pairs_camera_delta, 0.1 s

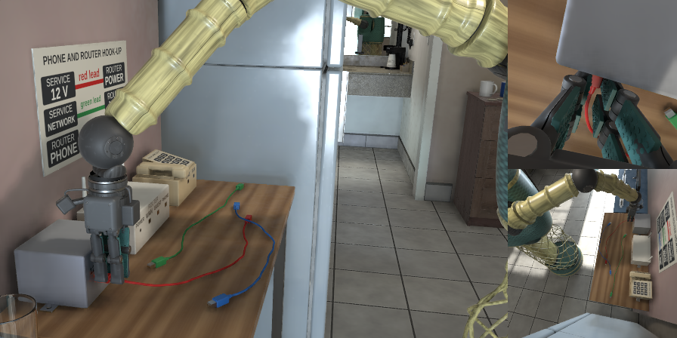R -248 177 914, -4 96 29, 15 -28 95, 13. Base. Camera 490, 2 -96 -28

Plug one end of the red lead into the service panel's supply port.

position x=+0 y=+0 z=-1 grip=+14 | base forward=+0 left=+0 turn_left=+0.0
